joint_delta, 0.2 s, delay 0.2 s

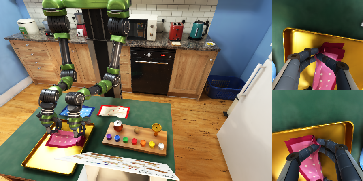R joints -17 20 90 -14 -73 -160, 630 -79 824, 0 0 -100, -100 6 0, 0, tips 0 -4 141, 12 6 144, -12 7 144. L joints -17 20 91 -15 -73 -159, 628 82 825, 0 1 -100, 100 8 0, 0, tips 0 5 141, 12 -6 144, -12 -6 144. Torso joints 561. Base. Camera 1032 482 1534, -77 -12 -63, -15 99 0

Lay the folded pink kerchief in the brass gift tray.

R499506496508472497511t500488504i500509502m500509502 L500507494508474496511t500512504i500491502m500491502 B500500500
